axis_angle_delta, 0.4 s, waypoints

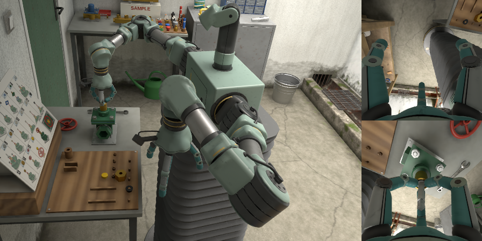R 395 -374 171, 0 0 -100, -19 -98 0, 16, tips 0 -17 133, 14 7 133, -15 7 132. L 278 298 366, 0 0 -100, 50 -87 0, 142, tips 0 82 147, 71 -41 147, -71 -41 147. Base. Camera 487 890 967, -29 -77 -57, -95 29 9

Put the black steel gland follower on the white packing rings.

right position: 0.0 0.0 0.0; gripper: 2.4; thumb: 0.0 -0.4 0.0; index: 0.4 0.2 0.0; middle: -0.3 0.2 0.0
base: 0.0 0.0 0.0
